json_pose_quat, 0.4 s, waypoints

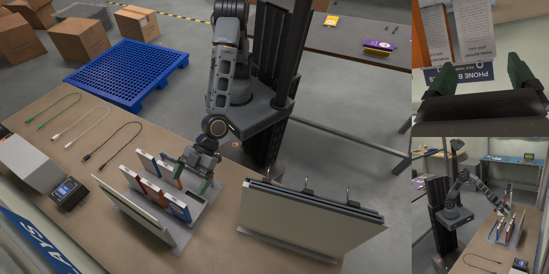R 503 339 180, 75 31 -59, -40 92 -2, 86. Base. Camera 596 670 786, -29 -57 -77, -84 53 -7
{"arm": {"position": [0.503, 0.339, 0.180], "rotation": [0.447, -0.186, 0.871, 0.085], "gripper": 0.086}, "base": [0.000, 0.000, 0.000]}

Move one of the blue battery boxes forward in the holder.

{"arm": {"position": [0.518, 0.335, 0.180], "rotation": [0.451, -0.182, 0.870, 0.085]}}
